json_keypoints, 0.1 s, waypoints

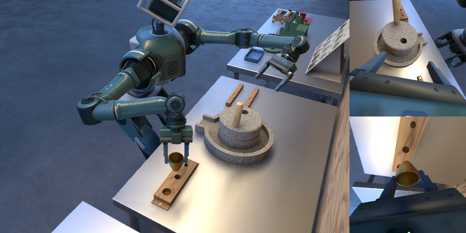R 377 -483 141, 17 -30 -94, 87 49 1, 58. L 547 40 234, -38 -64 -67, -86 52 0, 110. Base. Camera 712 -1120 887, -37 70 -61, 88 48 1
{"right": {"points": [356.2, -447.0, 253.4, 342.8, -501.5, 140.4, 410.8, -463.7, 140.9]}, "left": {"points": [593.4, 116.6, 314.4, 491.9, 74.1, 233.7, 603.1, 6.7, 234.1]}, "base": [0.0, 0.0, 0.000]}

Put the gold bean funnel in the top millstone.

{"right": {"points": [354.3, -420.8, 268.9, 343.7, -473.1, 155.7, 405.7, -438.8, 156.2]}, "left": {"points": [592.7, 116.4, 314.9, 491.2, 74.0, 234.1, 602.5, 6.8, 234.3]}}
